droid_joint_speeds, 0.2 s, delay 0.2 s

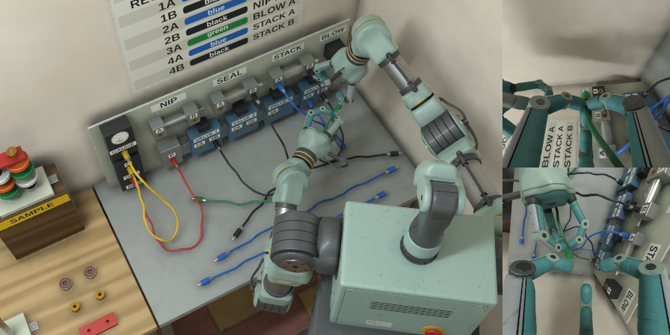R joints 74 -18 -43 52 91 -125 73, 582 166 336, 9 26 -96, 91 37 19, 41, tips 0 -29 133, 25 14 133, -25 14 133. L joints 0 7 0 113 65 -33 -13, 557 156 256, 91 -41 4, -13 -37 -92, 5, tips 0 10 133, 9 -6 133, -9 -6 134. Torso joints 510. Base. Camera -520 226 1761, 50 7 -86, 13 -99 -1

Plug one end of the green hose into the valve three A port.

[0.00, 0.00, 0.01, -0.01, -0.01, 0.00, 0.00, 0.71, 0.000, 0.000, 0.000, 0.000, 0.000, 0.000, 0.000, 0.000, 0.000, 0.01, 0.53, -0.60, -0.15, 0.14, 1.19, -1.08, 1.00, 0.000, 0.000, 0.000, 0.000, 0.000, 0.000, 0.000, 0.000, 0.000, 0.000, 0.000, 0.000, 0.00]
